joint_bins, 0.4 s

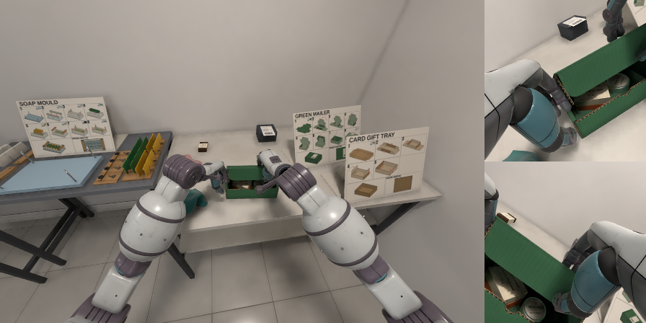R joints 49 28 -35 124 7 -68 34, 708 -51 918, 43 11 -90, 87 24 44, 42, tips 21 26 153, 29 89 155, 6 90 154. L joints 41 22 -16 124 24 -87 29, 654 120 871, 5 -23 -97, -99 8 -6, 31, tips 22 -32 153, 30 -84 155, 5 -84 154. Torso joints 445. Base. Head 4 42. Camera 211 5 1408, 75 5 -66, 7 -100 0

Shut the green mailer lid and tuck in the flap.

103 129 131 132 96 165 138 59 128 129 128 128 127 128 128 127 128 128 128 128 128 128 128 128 79 128 128 128 128 128 128 128 128 128 128 128 128 128 128 128
